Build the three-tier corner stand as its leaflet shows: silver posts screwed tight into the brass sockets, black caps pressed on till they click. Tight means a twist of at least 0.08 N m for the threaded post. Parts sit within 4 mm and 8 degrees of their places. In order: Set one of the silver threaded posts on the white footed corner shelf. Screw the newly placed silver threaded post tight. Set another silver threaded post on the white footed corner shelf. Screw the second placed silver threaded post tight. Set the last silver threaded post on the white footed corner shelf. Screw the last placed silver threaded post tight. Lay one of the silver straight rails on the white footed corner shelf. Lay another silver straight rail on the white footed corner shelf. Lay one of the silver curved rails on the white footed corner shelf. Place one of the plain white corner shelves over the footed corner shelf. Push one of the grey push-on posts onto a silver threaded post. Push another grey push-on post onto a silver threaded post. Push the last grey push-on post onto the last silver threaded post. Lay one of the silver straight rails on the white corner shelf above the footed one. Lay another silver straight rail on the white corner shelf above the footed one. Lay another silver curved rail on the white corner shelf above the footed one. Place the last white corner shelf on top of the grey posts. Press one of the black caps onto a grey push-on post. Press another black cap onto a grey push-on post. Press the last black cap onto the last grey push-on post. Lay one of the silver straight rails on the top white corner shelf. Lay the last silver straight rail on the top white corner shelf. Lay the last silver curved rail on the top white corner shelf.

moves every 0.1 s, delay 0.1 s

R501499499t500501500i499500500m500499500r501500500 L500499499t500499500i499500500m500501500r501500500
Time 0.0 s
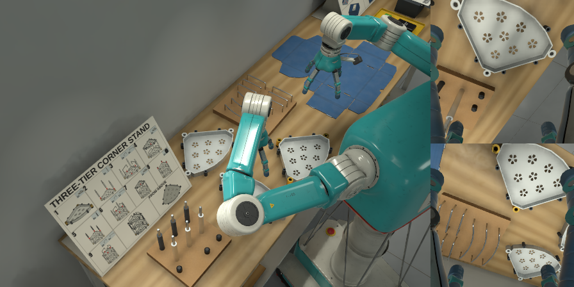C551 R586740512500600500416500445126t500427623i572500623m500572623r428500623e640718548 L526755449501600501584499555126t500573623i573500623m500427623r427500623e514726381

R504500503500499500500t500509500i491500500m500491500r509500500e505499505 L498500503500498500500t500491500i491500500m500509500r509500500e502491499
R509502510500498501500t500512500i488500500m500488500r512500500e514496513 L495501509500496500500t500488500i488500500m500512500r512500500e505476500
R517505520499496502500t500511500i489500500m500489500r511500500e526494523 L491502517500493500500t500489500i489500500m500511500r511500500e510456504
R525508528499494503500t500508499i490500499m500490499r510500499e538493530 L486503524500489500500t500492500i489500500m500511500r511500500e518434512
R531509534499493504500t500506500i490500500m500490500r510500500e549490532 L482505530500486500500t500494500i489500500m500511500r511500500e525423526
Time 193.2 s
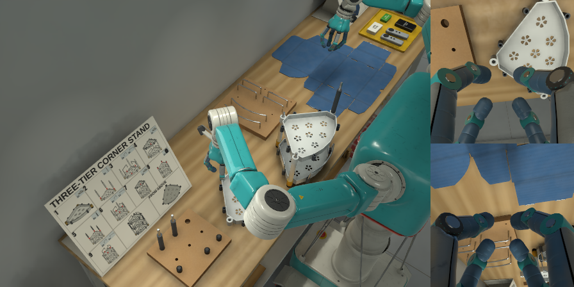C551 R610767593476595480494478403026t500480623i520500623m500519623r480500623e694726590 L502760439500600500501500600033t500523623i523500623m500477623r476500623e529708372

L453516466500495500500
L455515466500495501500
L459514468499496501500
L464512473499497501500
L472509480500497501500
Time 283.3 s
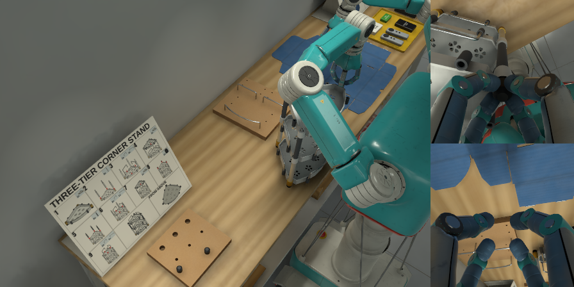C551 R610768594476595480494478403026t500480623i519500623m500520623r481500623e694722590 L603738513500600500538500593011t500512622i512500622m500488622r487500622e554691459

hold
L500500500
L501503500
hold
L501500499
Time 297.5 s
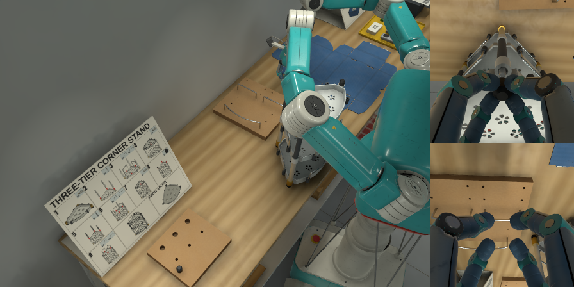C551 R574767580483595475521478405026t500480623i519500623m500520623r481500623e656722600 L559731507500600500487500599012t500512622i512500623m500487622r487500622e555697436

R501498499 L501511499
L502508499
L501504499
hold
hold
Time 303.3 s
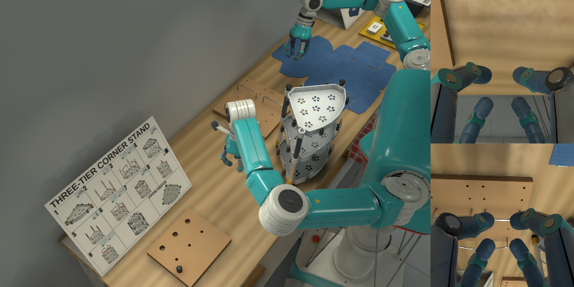C551 R574767580483595475521478405026t500480623i519500623m500520623r481500623e656722600 L514759444500600500487500599032t500523623i523500623m500478623r477500623e538715376

L468521455
L469522455
L469522455
L469522455499501500500
L469522455
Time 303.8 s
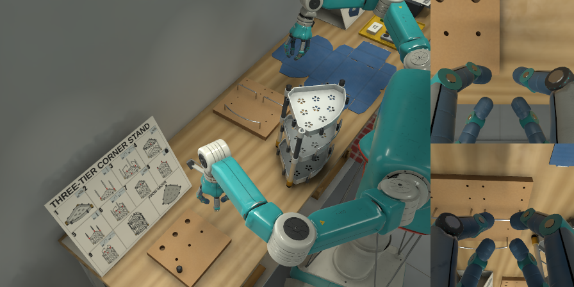C551 R574767580483595475521478405026t500480623i519500623m500520623r481500623e656722600 L497772420501600501487499599032t500523623i523500623m500478623r477500623e542721362

L469521455
L468521455
L470520458
L474519463499500501500
L479515469
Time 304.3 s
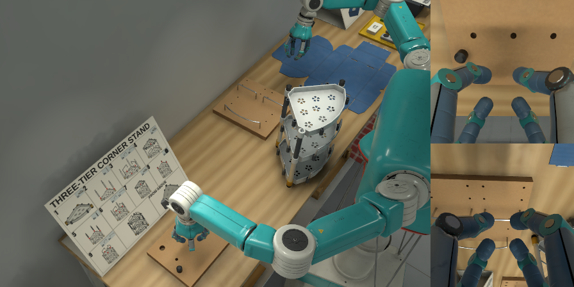C551 R574767580483595475521479405026t500480623i519500623m500520623r481500623e656722600 L480784395501600501488499599032t500523623i523500623m500478623r477500623e543728359

L484510476
L490506484
hold
hold
hold
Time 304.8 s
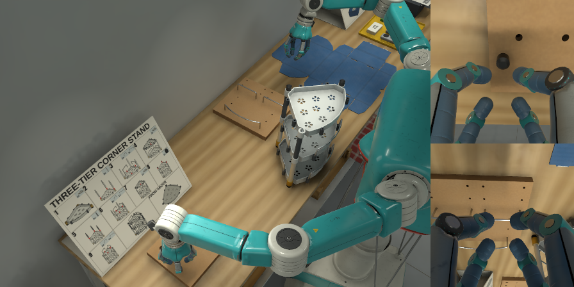C551 R574767580483595475521478405026t500480623i519500623m500520623r481500623e656722600 L472790384500600500488500599032t500523623i523500623m500478623r477500623e541732362

hold
L500506500
L500515501
L501523501
L501526501
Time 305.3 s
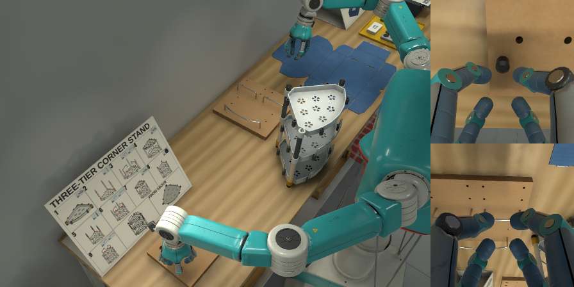C551 R574767580483595475521478405026t500480623i519500623m500520623r481500623e656722600 L472794385500600500487500599032t500523623i523500623m500478623r477500623e541733362

L501523501
L501518500
L501509499
L501502499
hold
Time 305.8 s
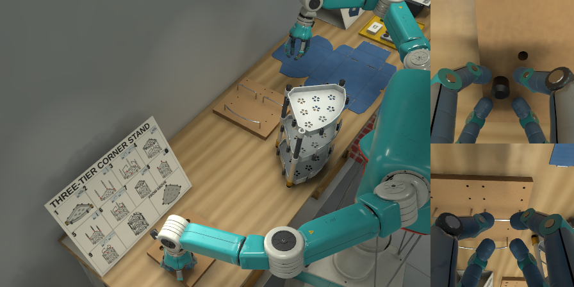C551 R574767580483595475521478405026t500480623i519500623m500520623r481500623e656722600 L472805385500600500487500599032t500523623i523500623m500478623r477500623e541739364

hold
Lt500495500i495500500m500504500r505500500
hold
Lt500495500i495500500m500504500r506500500
Lt500495500i494500500m500504500r506500500
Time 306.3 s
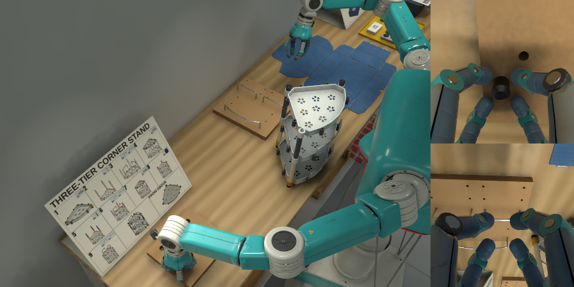C551 R574767580483595475521478405026t500480623i519500623m500520623r481500623e656722600 L472805385500600500487500599027t500519623i520500623m500480623r480500623e541739364

Lt500495500i495500500m500504500r506500500
Lt500495500i494500500m500504500r506500500
Lt500495500i494500499m500505500r506500499
Lt500498500i499500499m500505500r501500499
Lt500497498i494500497m500504498r506500497
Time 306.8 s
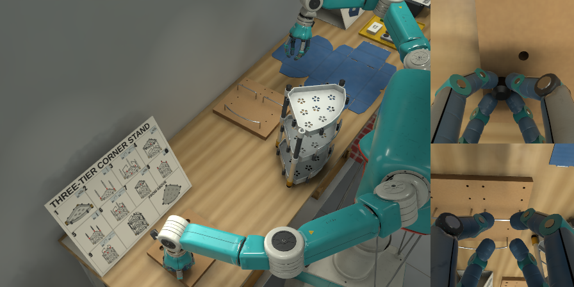C551 R574767580483595475521478405026t500480623i519500623m500520623r481500623e656722600 L472805385500600500487500599016t500513624i515500624m500484623r486500624e541739364

Lt500491495i486500492m500512493r515500492
Lt500485491i478500487m500519488r522500487
Lt500484491i476500486m500521487r524500485
hold
hold
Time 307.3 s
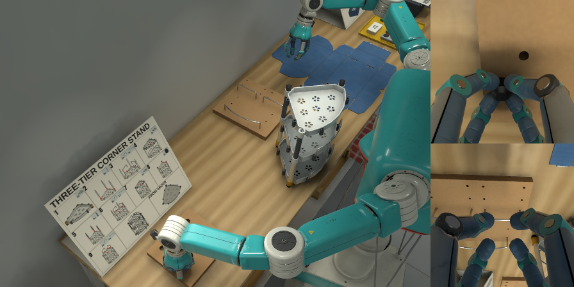C551 R574767580483595475521478405026t500480623i519500623m500520623r481500623e656722600 L472805385500600500487500599012t500512623i513500623m500486622r488500623e541739364

L501490501
L503480502
L511470508500499500500e504479489
L520464516500497500500
L529464524501495500500
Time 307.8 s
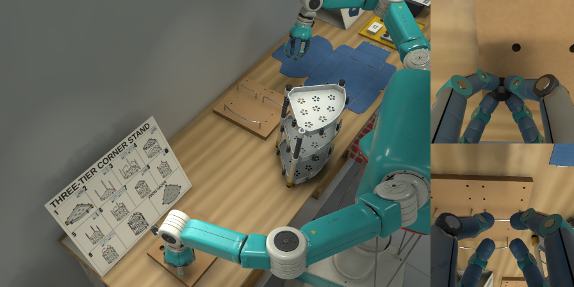C551 R574767580483595475521478405026t500480623i519500623m500520623r481500623e656722600 L474798387500600500487500599012t500512623i513500623m500486622r488500623e542734361

L537467529501494500500
L540467532500493500500
L541466534500493499500
L542466535501493499500
L541467533501493500500
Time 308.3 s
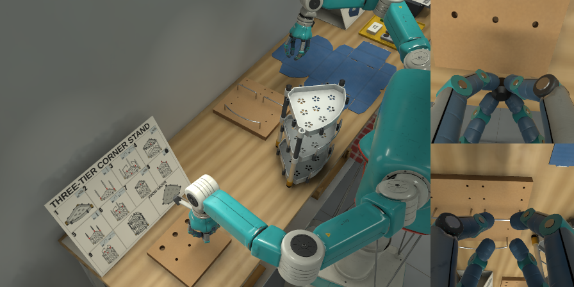C551 R574767580483595475521478405026t500480623i519500623m500520623r481500623e656722600 L493779403500600500476500597012t500512623i513500623m500486622r488500623e547723353

L541467533501493500500
L541466534501493499500
L541466534500493499500
L541467533500493499500e496483515
L541467533500493499500
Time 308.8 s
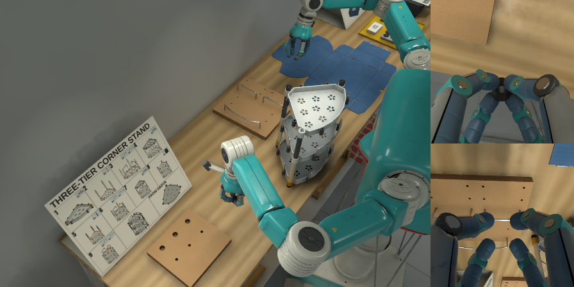C551 R574767580483595475521478405026t500480623i519500623m500520623r481500623e656722600 L515762421500600500464500593012t500512623i513500623m500486622r488500623e547715356

L542466533500493500500
L542467534501494500500
L541467534501494499500
L541467533500493499500
L541466534500493500500e500474535
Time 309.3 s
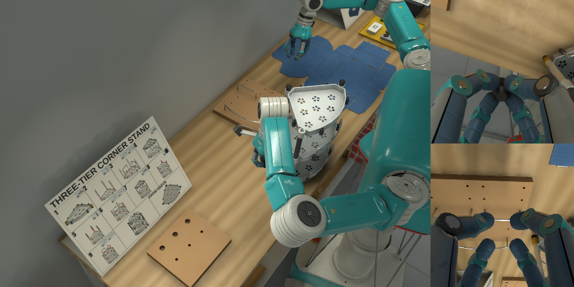C551 R574767580483595475521479405026t500480623i519500623m500520623r481500623e656722600 L537744440500600500453500588012t500512623i513500623m500486622r488500623e544706368

L541467533500493500500
L541467533501493499500
L538470531501494499500
L533476527500494500500
L522492517500496500500
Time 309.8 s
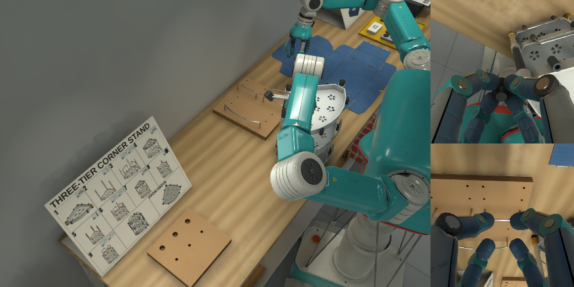C551 R574767580483595475521479405026t500480623i519500623m500520623r481500623e656722600 L559727458500600500442500582012t500512623i513500623m500486622r488500623e545692388

L511507507
L503509501
L501503500
hold
hold
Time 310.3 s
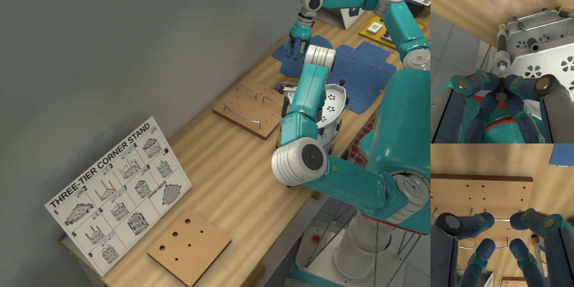C551 R574767580483595475521478405026t500480623i519500623m500520623r481500623e656722600 L565728463500600500439500579012t500512623i513500623m500486622r488500623e546690394

L500505499
L499511500
L499514500
L500514500
L501511499
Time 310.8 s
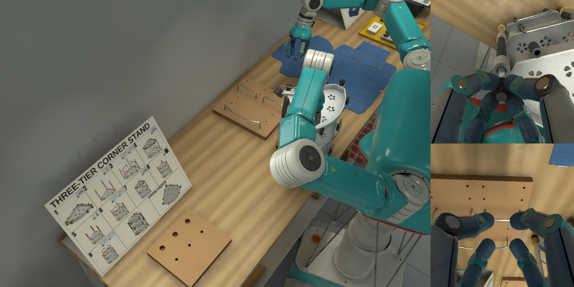C551 R574767580483595475521478405026t500480623i519500623m500520623r481500623e656722600 L564732463500600500439500579012t500512623i513500623m500486622r488500623e544692394

L501509499
L501507499
L501507500
L500507500
hold
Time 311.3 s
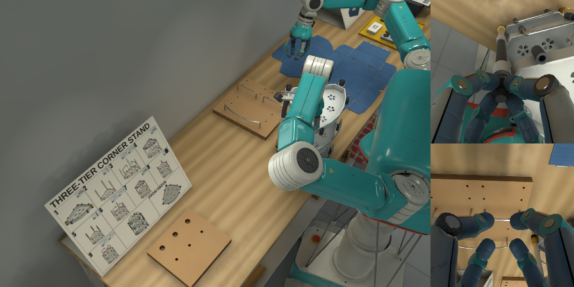C551 R574767580482595475521479405026t500480623i519500623m500520623r481500623e656722600 L565736463500600500439499579012t500511623i513500623m500486622r488500623e543694394

hold
L500500499
L500495499
L500491500
L501488500
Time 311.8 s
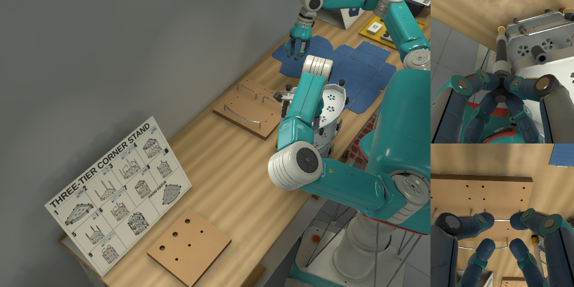C551 R574767580483595475521478405026t500480623i519500623m500520623r481500623e656722600 L564736463500600500439500579012t500511622i513500623m500486622r488500623e544694394

L501491499
hold
hold
L501498500
L501499500
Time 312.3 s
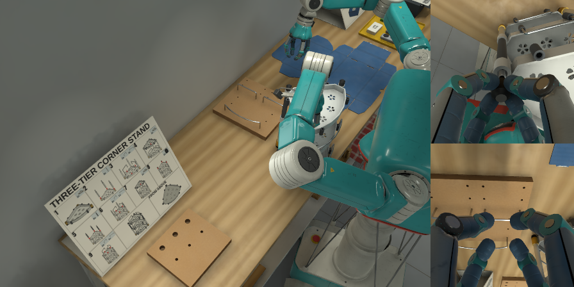C551 R574767580483595475521478405026t500480623i519500623m500520623r481500623e656722600 L564733463500600500439500579012t500511623i513500623m500486622r488500623e544693394

L501503500
L501508500
L501508500
L501507499
L501506499
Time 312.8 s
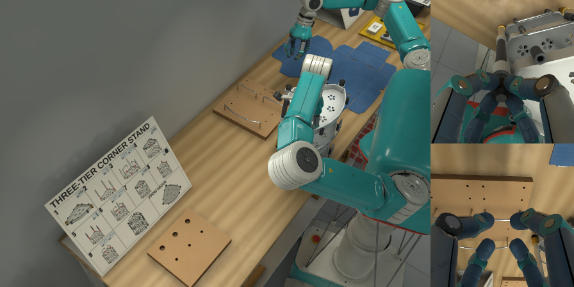C551 R574767580483595475521478405026t500480623i519500623m500520623r481500623e656722600 L564736463500600500439500579012t500511623i513500623m500486622r488500623e544694394

L501505499
L501503500
Lm500521487r522500487
hold
hold
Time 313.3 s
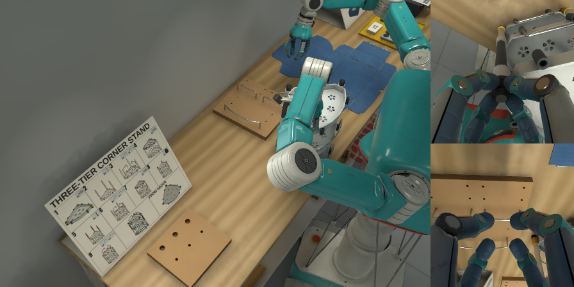C551 R574767580483595475521478405026t500480623i519500623m500520623r481500623e656722600 L564738463500600500439500579012t500512623i513500623m500486622r488500623e543695394

L500503499t500479485i469500476m500529478r531500477
L501506499t500475481i464500469m500534472r536500470e500500499
L501508499
L501508499t500475481
L500508499
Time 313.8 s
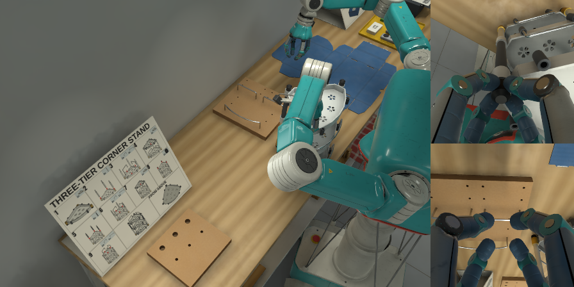C551 R574767580483595475521478405026t500480623i519500623m500520623r481500623e656722600 L564738463500600500439500579011t500511622i512500623m500487621r489500622e543694394

L500507499r536500469
L500502499
L500498499
L500496500
L501494500
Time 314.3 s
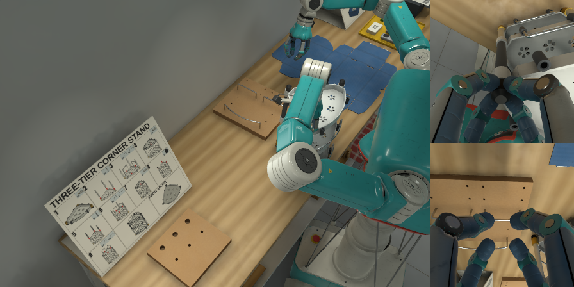C551 R574768580483595475521478405026t500480623i519500623m500520623r481500623e656722600 L564738463500600500439500579011t500511622i512500622m500487621r489500622e543694394

L501494499
L501496499
hold
hold
hold
L501501500
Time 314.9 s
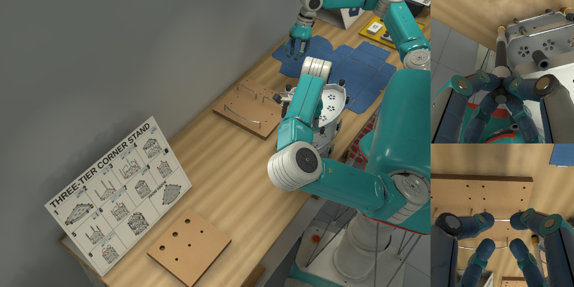C551 R574767580483595475521478405026t500480623i519500623m500520623r481500623e656722600 L564737463500600500439500579011t500511622i512500622m500487621r489500622e543694394

L501503500
L501502499
hold
hold
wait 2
R497503495 Lt500487492i479500487m500519489r521500487
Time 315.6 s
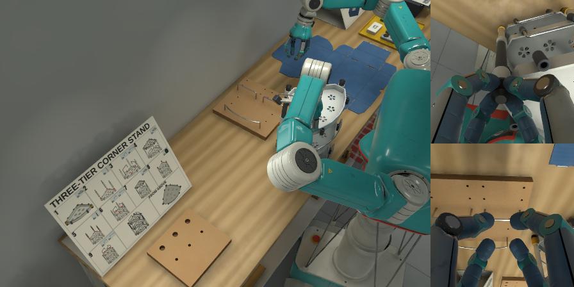C551 R574767580483595475521478405026t500480623i519500623m500520623r481500623e656722600 L564738463500600500439500579011t500511622i512500622m500487621r489500622e543695394

R493507488 L501498500t500501500i499500500m500501500r501500500
R487514479500501500500 Lt500501500i501500500m500499500r499500500
R481520472 L501498500t500502500i502500500m500498500r498500500
R477524466500501500500 L500493499t500503499i503500499m500497499r497500499
R475526463500502500500 L500486499t500508499i508500499m500492500r491500499
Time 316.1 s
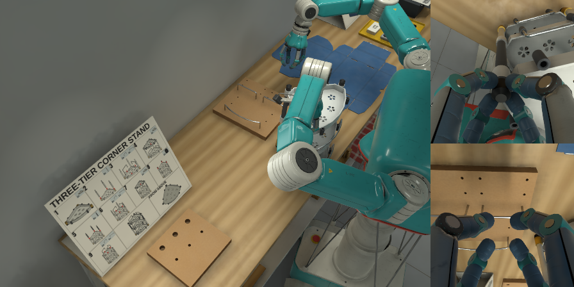C551 R569774572483595475520478405026t500480623i519500623m500520623r481500623e649725599 L564738463500600500439500579016t500514623i515500623m500485622r486500623e543694394

R476525464 L497478495t500512500i513500499m500487501r487500500
R479521469500501501500e473510491 L492475489500501500500t500510501i510500500m500490501
R485515477500501501500 L482485477500504500500m500495501r493500501
R491509485 L473497465500506500500
R496505492 L468506458500506500500
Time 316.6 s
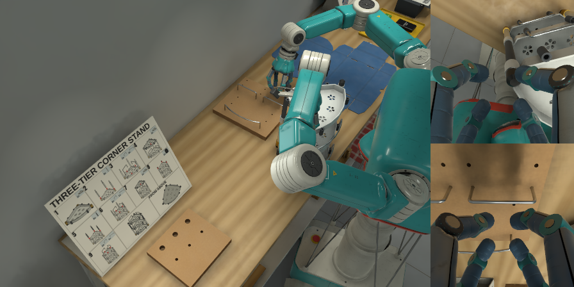C551 R557786555482595475518478404026t500480623i519500623m500520623r481500623e634732595 L560729458500600500441500581039t500526623i526500623m500474622r474500623e545692388

L467508456500506501500
L467508456499507501500
L466508455499507500500
L465509455500506500500
L466509456500506500500
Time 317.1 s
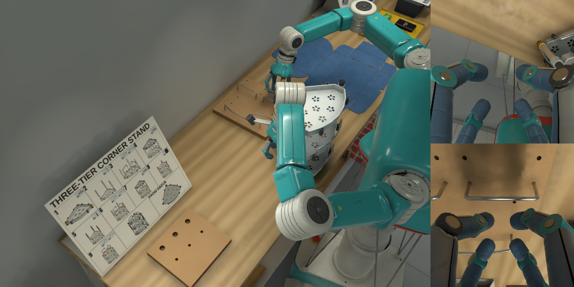C551 R556788553482595475518478404026t500480623i519500623m500520623r481500623e633733594 L542734434500600500452500588039t500526623i527500623m500474623r474500623e547701364

L470508460499506501500
L473506465499506501500
L480504474
L487502483500502500500
L494501491
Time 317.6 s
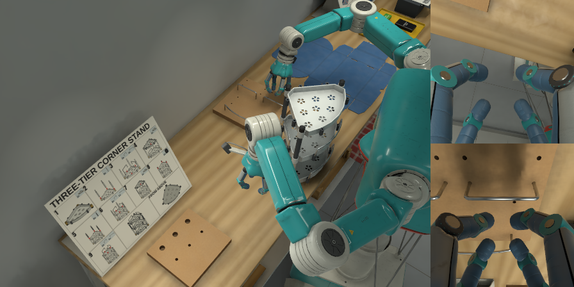C551 R556788553482595475518478404026t500480623i519500623m500520623r481500623e633733594 L526738414500600500460500592039t500526623i527500623m500474623r474500623e553707350

hold
hold
hold
hold
R501505500
R500512500
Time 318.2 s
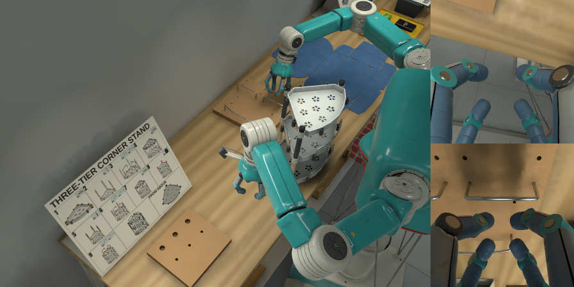C551 R556788553482595475518478404026t500480623i519500623m500520623r481500623e633733594 L524739412500600500461500592039t500526623i527500623m500474623r474500623e554707349

R500519500
R501523500 L501498500
R501521499
R501514499
R501507500
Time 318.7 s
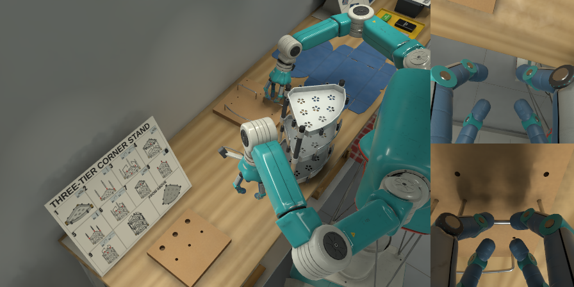C551 R556798553482595475518478404026t500480623i519500623m500520623r481500623e632739593 L524739412500600500461500592039t500526623i527500623m500474623r474500623e554707349

R500501500500501500500
hold
R501498500500500500500
hold
Rt500505500i496500500m500495500r504500500
Rt500506500i495500500r505500500
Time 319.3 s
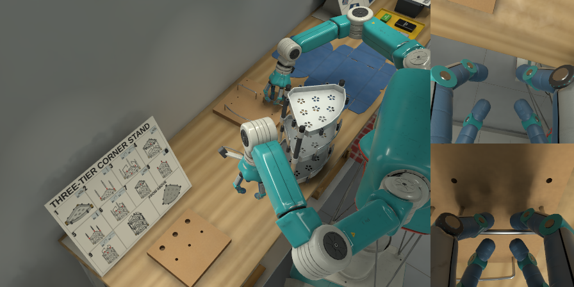C551 R556800553482595475517478404026t500480623i519500623m500520623r481500623e632740593 L524738412500600500461500592039t500526623i527500623m500474623r474500623e554707349

Rt500506500i495500500m500494500r505500500
Rt500506500i495500500m500494500r506500500
Rt500506500i495500500m500494500r506500500
Rt500506500i495500500m500494500r506500500
Rt500506500i494500500m500494500r506500500
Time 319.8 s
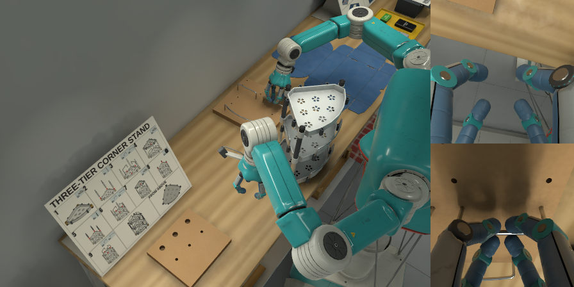C551 R556800553482595475517478404009t500489624i512500623m500512624r488500624e632740593 L524738412500600500461500592039t500526623i527500623m500474623r474500623e554707349

Rt500500499i494500500m500499499r501500499
Ri494500500
Rt500509496i491500495m500487494r512500494
Rt500520489i477500482m500473482r526500483
Rt500524484i471500474m500467475r532500476
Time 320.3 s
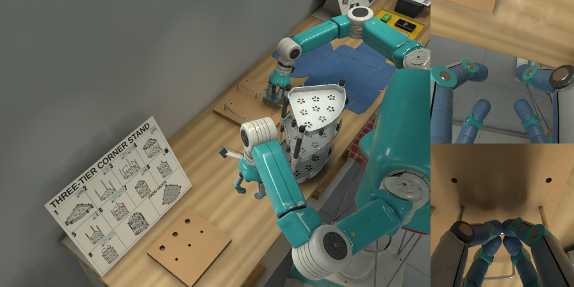C551 R556800553482595475517478404002t500493623i508500624m500509623r491500623e632740593 L524738412500600500461500592039t500526623i527500623m500474623r474500623e554707349

Rt500518488i476500481m500474481r526500481
Ri475500481m500474480
Rt500518487i475500480m500473479r527500480
Rt500519486i474500478m500472478r528500478
Rt500520485i473500477m500471476r528500477
Ri472500476m500470475r529500475
R500494500t500521484i471500475m500469474r530500474
R500488500t500522483i470500474m500469473r531500473
R500482499t500523482i469500472m500468471r532500472
R501478499i469500471m500467470r533500470
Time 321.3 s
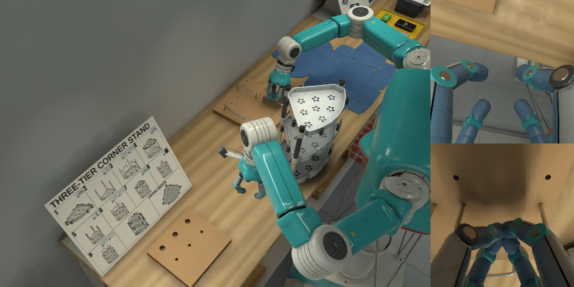C551 R555798553482595475517478404000t500495622i507500623m500507623r493500623e632739593 L524739412500600500461500592039t500526623i527500623m500474623r474500623e554707349

R501470500502500498500t500524481i468500470m500466469r533500469
R500461499503500497500t500525480i467500469m500466468r534500468
R500450499504501497500t500525479i466500467m500465466r535500467e493471497
R500442499505501496500 Le502497500
R500437499506500496500
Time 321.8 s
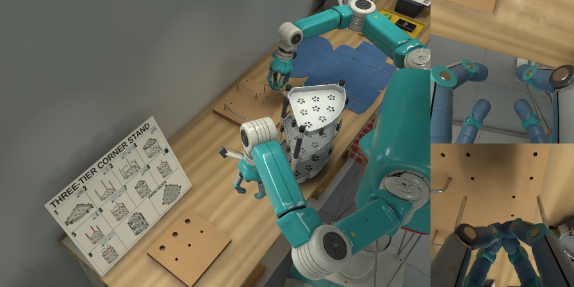C551 R555780553485597479516482403000t500495622i507500622m500506623r493500623e631729593 L524739412500600500461500592039t500526623i527500623m500474623r474500623e554708349

R500436499506500496500
R501439499505501495500
R500438499505501495500
R500438498505501496500
R500439495505501496500e487465478
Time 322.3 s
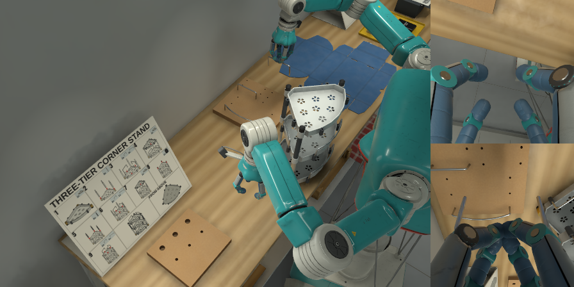C551 R555746553493599490514491401000t500495622i507500622m500506622r493500622e624712586 L524739412500600500461500592039t500526623i527500623m500474623r474500623e555706349

R501442485505505497500e491458474
R501447472504509500500e495455471 L501499499500501500500
R502460458503514503500e496464473
R503474448501517505500e495476478
R503487442498519506500e494484481
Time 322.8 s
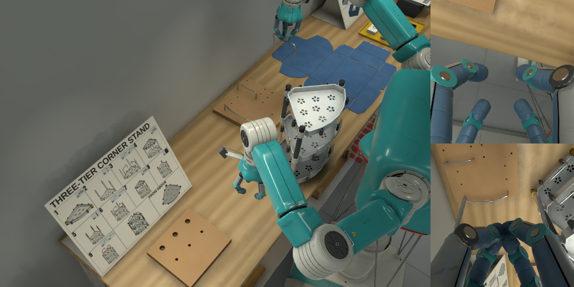C551 R556718541494600498500498400000t500495622i507500622m500506622r493500622e620691572 L524739412500600500462500593039t500526623i527500623m500474623r474500623e555707349

R502495439497520507500e494487481
R503499438496520508500e492487479
R503499438495520508500e492487477
R503499439494520508500e489489474
R503500440494519507500
